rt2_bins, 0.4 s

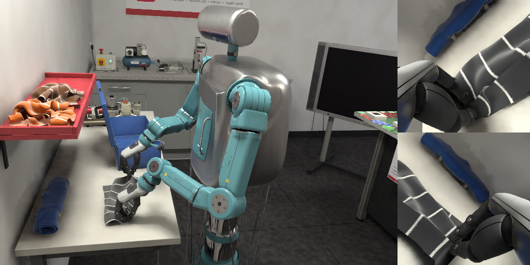R 385 -120 70, 7 1 -100, 99 8 7, 0, tips 15 36 125, 24 48 125, 5 50 126. L 393 100 15, 1 -1 -100, -100 -6 -1, 1, tips 16 -40 122, 21 -54 124, 4 -57 124. Base. Camera 405 1156 768, -21 -90 -37, -98 20 6

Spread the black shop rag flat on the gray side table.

0 128 128 128 128 128 128 255 128 128 128 128 128 128 128 128 128 129 128 132 128 127 128 255 128 126 128 128 129 128 128 129 128 128 128 128
